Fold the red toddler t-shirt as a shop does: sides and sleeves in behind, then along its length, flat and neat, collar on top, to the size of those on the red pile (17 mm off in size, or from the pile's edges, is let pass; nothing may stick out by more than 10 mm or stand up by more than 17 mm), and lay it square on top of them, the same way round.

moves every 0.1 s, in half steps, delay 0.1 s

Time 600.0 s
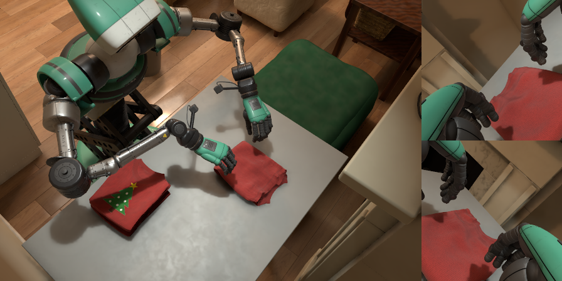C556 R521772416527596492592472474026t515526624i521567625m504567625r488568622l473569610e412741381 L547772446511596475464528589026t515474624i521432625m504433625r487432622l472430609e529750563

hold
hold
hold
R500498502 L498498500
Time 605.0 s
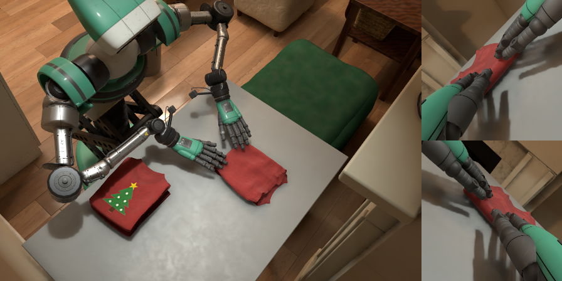C556 R504796432527596492592472473030t556604574i527643597m504654602r482645598l460623585e406753382 L528796460512596474460528587029t555396574i527357597m505346602r482355598l460378586e520753579

R500510500 L500508500
R500508500 L500508500
R500508500 L500510500
R500508500 L500510502
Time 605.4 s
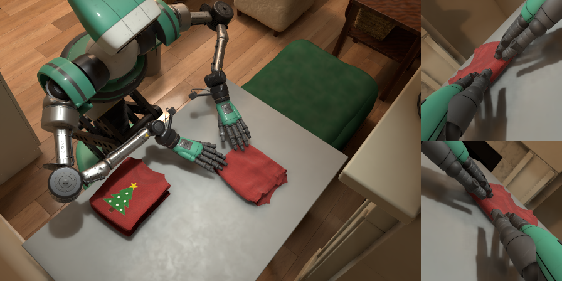C556 R504798432527596492592472473030t556604574i527643597m504654602r482645598l460623585e406753382 L528798460512596474460528587029t555396574i527357597m505346602r482355597l460378586e520753579

R500510500 L500508502
R500510500 L500508500
R498510500 L500508500
R498508500 L498508500
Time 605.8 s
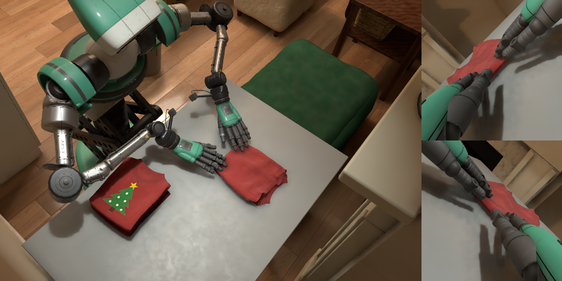C556 R504800432527596492592472473030t556604574i527643597m504654601r482645598l460623585e406754383 L528800460512596474460528587030t555396574i527356597m505346602r482355597l460378586e520754579

R500508500 L500508500
R500508500m500499501 L500508500
hold
hold
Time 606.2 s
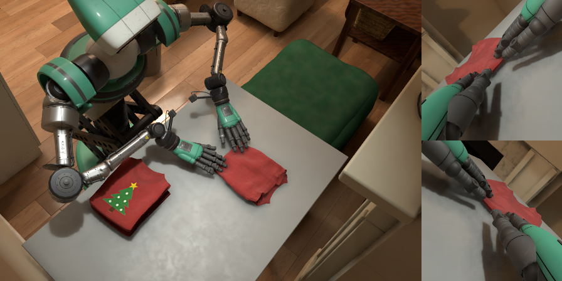C556 R504801432527596492592471473030t556604574i527644596m505654601r482645597l460623585e406755383 L528802460512596474460529587030t555396574i527356597m505346601r482355597l460378586e520754579

hold
R500486500m500498502 L500486500m500501501r500501501
R500472500 L500472500
R500462500 L500462500
